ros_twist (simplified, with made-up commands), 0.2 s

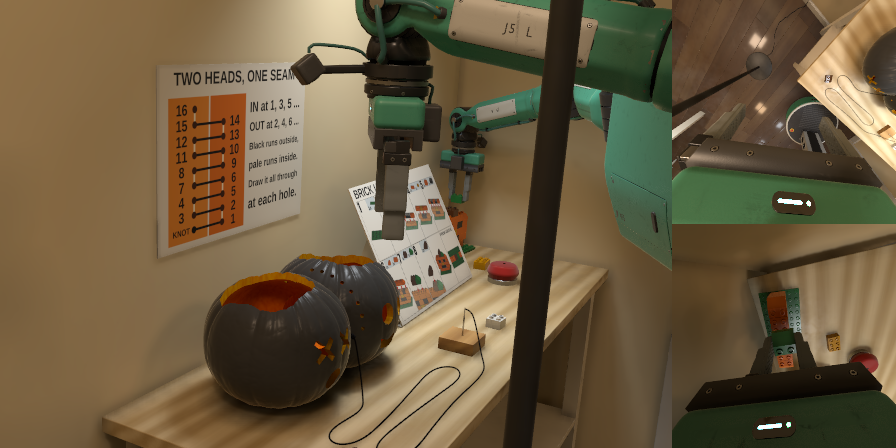R 259 -941 916, 2 2 -100, -85 52 -1, 30. L 567 417 1164, 0 0 -100, 0 -100 0, 110. Base. Camera 636 1219 1345, -2 -97 -24, -100 1 5

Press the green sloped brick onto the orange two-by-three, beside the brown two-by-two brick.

right_twist: {linear: {x: 0.002, y: -0.045, z: -0.021}, angular: {x: 0.05, y: -0.01, z: -0.22}}
right_gripper: {position: 0.000}
left_twist: {linear: {x: 0.000, y: 0.000, z: 0.000}, angular: {x: 0.00, y: 0.00, z: 0.00}}
left_gripper: {position: 0.110}
cmd_vel: {linear: {x: 0.000, y: 0.000}, angular: {z: 0.00}}
